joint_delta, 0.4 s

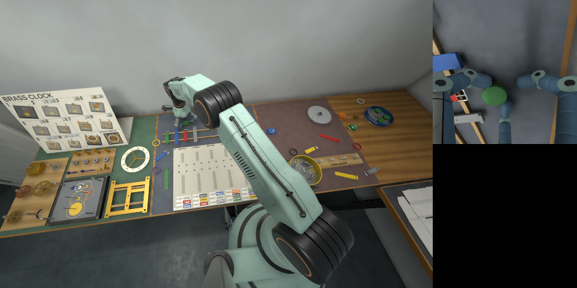R joints -29 63 54 -4 56 69, 561 333 807, 0 0 -100, 79 -61 0, 39, tips 0 -29 133, 23 14 133, -24 14 133. Torso joints 280. Base. Head -6 63. Camera 35 203 1510, 45 -5 -89, -11 -99 0

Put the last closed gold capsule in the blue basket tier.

R500500500500500500491t500502499i495497498m505497498 B500500500
